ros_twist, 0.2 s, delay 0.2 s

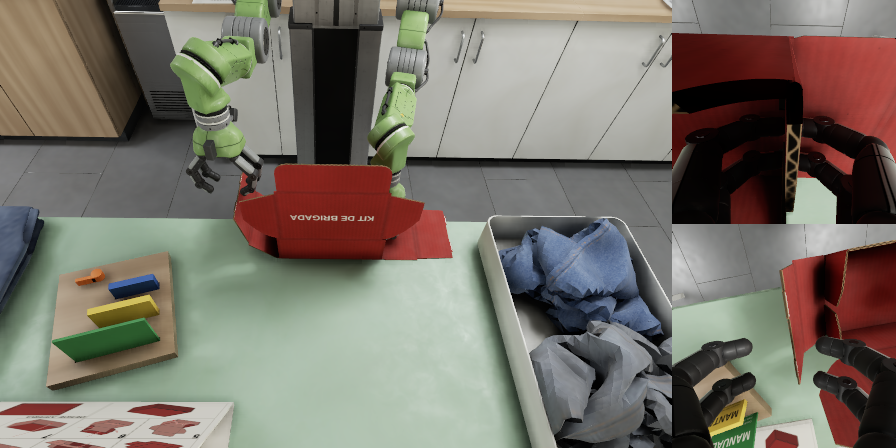R 544 -223 958, 12 4 -99, 15 99 6, 55, tips 19 -35 135, 18 36 136, -18 36 135, -18 -36 136. L 547 102 803, 24 -1 -97, 1 100 -1, 0, tips 19 8 128, 18 -5 128, -18 -7 130, -18 8 131. Base. Camera 1146 -26 1590, -62 3 -78, 1 100 3

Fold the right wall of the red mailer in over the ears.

right_twist: {linear: {x: -0.004, y: -0.008, z: -0.137}, angular: {x: -0.02, y: -0.01, z: 0.02}}
right_gripper: {position: 0.056}
right_thumb: {thumb_x: 0.000, thumb_y: 0.000, thumb_z: 0.000}
right_index: {index_x: 0.000, index_y: 0.000, index_z: 0.000}
right_middle: {middle_x: 0.000, middle_y: 0.000, middle_z: 0.000}
right_ring: {ring_x: 0.000, ring_y: 0.000, ring_z: 0.000}
left_twist: {linear: {x: 0.000, y: 0.000, z: 0.000}, angular: {x: 0.00, y: 0.00, z: 0.00}}
left_gripper: {position: 0.000}
left_thumb: {thumb_x: 0.000, thumb_y: 0.000, thumb_z: 0.000}
left_index: {index_x: 0.000, index_y: 0.000, index_z: 0.000}
left_middle: {middle_x: 0.000, middle_y: 0.000, middle_z: 0.000}
left_ring: {ring_x: 0.000, ring_y: 0.000, ring_z: 0.000}
cmd_vel: {linear: {x: 0.000, y: 0.000}, angular: {z: 0.00}}
